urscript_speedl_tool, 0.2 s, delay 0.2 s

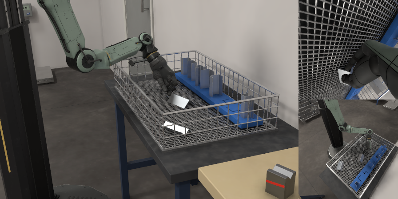R 56 589 1615, 19 40 -90, 56 70 43, 5, tips 19 39 149, 21 73 151, 8 52 90, -13 49 79. Base. Camera 644, -1 36 93, 100 4 0

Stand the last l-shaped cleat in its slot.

speedl(in_tool([-0.021, 0.009, 0.044, 0.00, 0.00, 0.00]), a=5)
rq_move(244)
set_thumb([0.000, 0.000, 0.000])
set_index([0.000, 0.000, 0.000])
set_middle([0.000, 0.000, 0.000])
set_ring([0.000, 0.000, 0.000])
set_base([0.000, 0.000, 0.00])
